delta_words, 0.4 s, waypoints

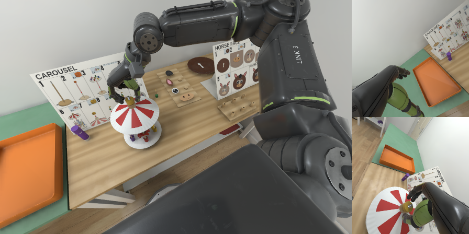R -163 326 311, 2 100 1, -100 2 -2, 38, tips 15 20 125, 23 73 125, 6 74 125, -10 40 66, -21 40 59. L -571 186 -31, 1 100 -1, 48 -1 -88, 96, tips 15 12 123, 21 -106 124, 4 -106 125, -13 -107 122, -28 -104 102. Base. Head -29 54. Camera 582, 0 81 58, 100 0 0

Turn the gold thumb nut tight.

R down 2 away 1 tipnear 1 ccw 42 close 1t499500500i500500500m500501500l500499501 L away 1 tipaway 0 B500500500 E500500
